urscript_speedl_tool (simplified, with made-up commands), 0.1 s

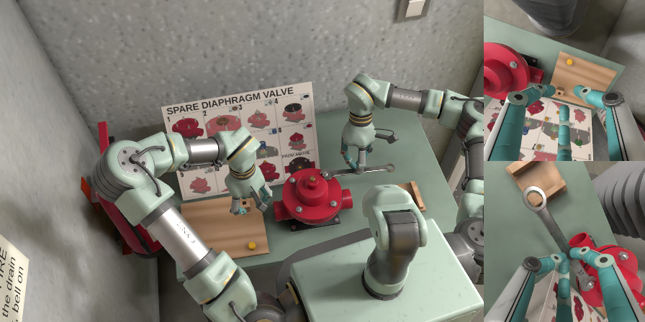R 209 1180 780, -2 95 -30, -83 -18 -53, 3, tips 0 -5 145, 16 9 147, -5 3 146. L -90 1090 626, 0 100 0, -55 0 -83, 34, tips 0 25 147, 22 -12 146, -21 -12 147. Camera 1307, -8 82 57, 100 10 0

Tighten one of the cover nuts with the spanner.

right: speedl(in_tool([0.048, 0.018, 0.012, -0.14, -0.11, 0.56]), a=5)
right: rq_move(183)
right: set_thumb([0.000, 0.000, 0.000])
right: set_index([0.000, 0.000, 0.000])
right: set_middle([0.000, 0.000, 0.000])
left: speedl(in_tool([0.000, 0.000, 0.000, 0.00, 0.00, 0.00]), a=5)
left: rq_move(194)
left: set_thumb([0.000, 0.000, 0.000])
left: set_index([0.000, 0.000, 0.000])
left: set_middle([0.000, 0.000, 0.000])
